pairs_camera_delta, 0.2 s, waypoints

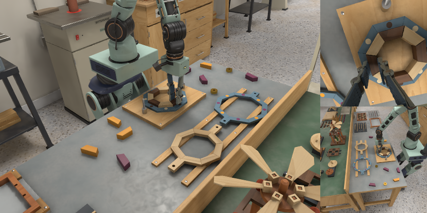R 63 -37 1128, 4 82 57, -74 -36 57, 23. Base. Camera 662, -5 -82 -56

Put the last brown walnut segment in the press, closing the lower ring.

position x=+0 y=+0 z=+0 rotation rx=-0.4 ry=+0.2 rz=-0.2 grip=-11 | base forward=+0 left=+0 turn_left=+0.0
